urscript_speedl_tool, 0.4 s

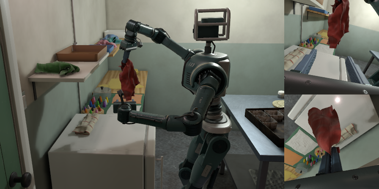R -100 331 1607, -24 96 11, -53 -3 -85, 2. L -89 497 1363, -4 7 100, 100 0 4, 70. Base. Camera 773, 0 32 95, 100 0 0

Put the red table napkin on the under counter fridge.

speedl(in_tool([0.000, 0.000, 0.000, 0.00, 0.00, 0.00]), a=5) # right
rq_move(255) # right
speedl(in_tool([0.079, 0.002, 0.144, -0.42, -0.09, 0.04]), a=5) # left
rq_move(131) # left
set_base([0.000, 0.000, 0.000])
